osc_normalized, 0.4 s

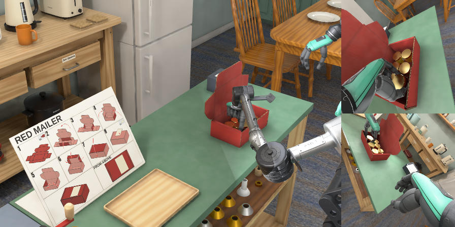R 384 -358 1016, -1 0 -100, 86 50 0, 31, tips 15 24 125, 21 70 125, 4 70 125, -12 70 121, -27 72 109. L 515 51 881, -1 1 -100, -51 86 1, 24, tips 16 -20 124, 16 -73 125, 7 -45 63, -10 -43 56, -22 -42 51. Base. Camera -76 1454 1805, 47 -72 -50, -83 -55 1

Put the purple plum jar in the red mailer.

[0.000, 0.000, 0.000, 0.000, 0.000, 0.000, 0.35, 0.000, 0.000, 0.000, 0.000, 0.000, 0.000, 0.000, 0.000, 0.000, 0.000, 0.000, 0.000, 0.000, 0.000, 0.000, 0.003, -0.001, -0.100, 0.000, 0.000, 0.000, 0.82, 0.000, 0.000, 0.000, 0.000, 0.000, 0.000, 0.000, 0.000, 0.000, 0.000, 0.000, 0.000, 0.000, 0.000, 0.000, 0.000, 0.000, 0.000]
